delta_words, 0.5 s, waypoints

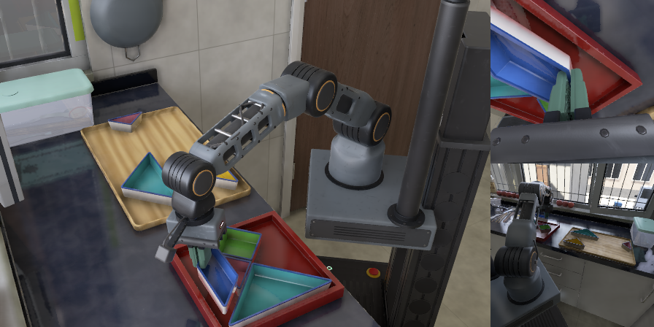R -76 737 749, 8 100 -2, -96 9 28, 3. Base. Camera 827, 0 57 82, 100 -1 0

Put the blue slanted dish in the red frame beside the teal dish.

R down 15 cw 1 close 3 B500500500
